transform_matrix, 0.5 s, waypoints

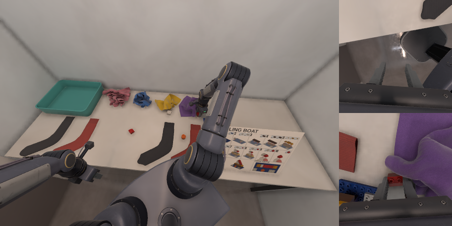R 373 -534 18, 0 0 -100, 96 -27 0, 31. L 293 198 201, 0 0 -100, -80 -60 0, 44. Base. Head -33 55. Camera 33 -40 811, 49 -31 -82, -54 -84 0
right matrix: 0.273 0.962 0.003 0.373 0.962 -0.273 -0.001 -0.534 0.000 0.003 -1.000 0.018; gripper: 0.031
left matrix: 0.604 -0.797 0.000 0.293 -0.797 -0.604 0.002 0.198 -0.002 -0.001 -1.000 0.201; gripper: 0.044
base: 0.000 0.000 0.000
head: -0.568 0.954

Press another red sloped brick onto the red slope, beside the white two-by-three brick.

right matrix: 0.315 0.949 0.002 0.371 0.949 -0.315 -0.001 -0.535 0.000 0.002 -1.000 0.045; gripper: 0.000
head: -0.567 0.954
